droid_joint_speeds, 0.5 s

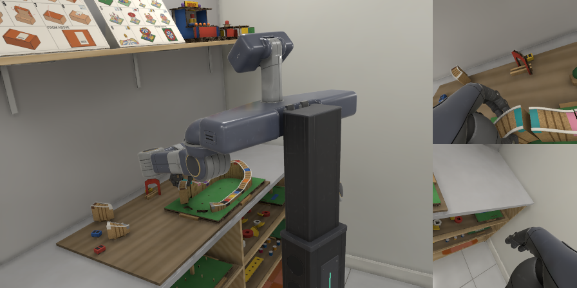R joints 88 29 -26 116 29 -104 -10, 299 -522 172, 0 0 -100, 83 -56 0, 96, tips 15 -12 123, 21 106 124, 4 106 125, -13 107 122, -28 104 102. L joints 3 78 -90 66 40 -89 113, 606 12 118, 12 -11 -99, -73 -69 -1, 31, tips 16 -24 124, 23 -70 125, 7 -70 125, -10 -43 56, -22 -42 51. Torso joints 637. Base. Camera -689 716 725, 79 -55 -28, -59 -80 -8

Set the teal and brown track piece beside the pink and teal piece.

[0.00, 0.00, 0.00, 0.01, 0.00, 0.00, 0.00, 0.00, 0.000, 0.000, 0.000, 0.000, 0.000, 0.000, 0.000, 0.000, 0.000, 0.000, 0.000, 0.000, 0.000, 0.000, 0.000, -0.11, 0.01, 0.01, -0.18, 0.04, -0.01, -0.14, 0.83, 0.000, 0.000, 0.000, 0.000, 0.000, 0.000, 0.000, 0.000, 0.000, 0.000, 0.000, 0.000, 0.000, 0.000, 0.000, 0.000, 0.000, 0.000, 0.000]
